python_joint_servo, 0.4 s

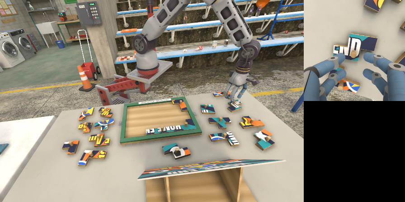R joints 2 44 97 0 40 114, 871 -22 858, -1 1 -100, -46 -89 0, 34, tips 19 -25 147, 18 25 146, -18 25 147, -18 -25 147. Torso joints 414. Base. Camera 872 -768 1335, -48 63 -61, 83 55 -8
arm.servo_j([0.040, 0.762, 1.686, 0.007, 0.701, 1.998])
arm.gripper.move(0.034)
arm.move_thumb(0.019, -0.025, 0.147)
arm.move_index(0.018, 0.025, 0.146)
arm.move_middle(-0.018, 0.025, 0.147)
arm.move_ring(-0.018, -0.025, 0.147)
torso.move(0.414)
base.move(0.000, 0.000, 0.000)

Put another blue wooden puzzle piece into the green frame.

arm.servo_j([0.037, 0.778, 1.694, 0.009, 0.673, 1.998])
arm.gripper.move(0.029)
arm.move_thumb(0.019, -0.021, 0.147)
arm.move_index(0.018, 0.022, 0.146)
arm.move_middle(-0.018, 0.021, 0.147)
arm.move_ring(-0.018, -0.021, 0.147)
